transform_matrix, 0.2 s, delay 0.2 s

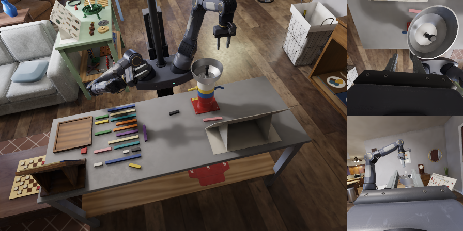R 419 -118 401, 3 93 38, 100 0 -9, 36. L 395 330 432, 0 0 -100, -8 -100 0, 42. Base. Camera 1373 -90 1151, -62 6 -78, 20 98 -8
right matrix: 0.082 0.996 0.029 0.419 -0.378 0.004 0.926 -0.118 0.922 -0.087 0.377 0.401; gripper: 0.036
left matrix: 0.997 -0.083 0.003 0.395 -0.083 -0.997 0.003 0.330 0.003 -0.003 -1.000 0.432; gripper: 0.042
base: 0.000 0.000 0.000

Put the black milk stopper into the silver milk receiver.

done
